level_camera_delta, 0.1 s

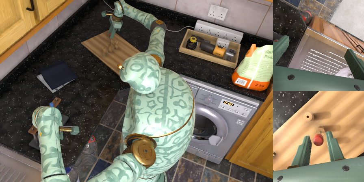R -69 1100 1454, -27 96 -5, -28 -3 96, 30. L -227 960 526, 0 100 0, -13 0 -99, 110. Base. Camera 1256, 7 75 66, 100 -9 0

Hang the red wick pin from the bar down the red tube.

R500500500500500500470 L500500500 B500500500
